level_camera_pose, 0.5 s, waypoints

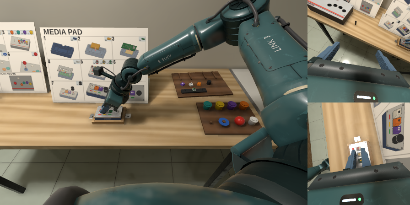R -189 411 379, -60 80 0, 0 0 100, 16. L -517 250 74, -19 64 74, 97 1 25, 110. Base. Head -29 45. Camera 459, 0 71 71, 100 0 0
R453603345440580500500500600016 L371563269481564574597501525110 B500500500 E500500

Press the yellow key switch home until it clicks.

R453601345440580500500500600019
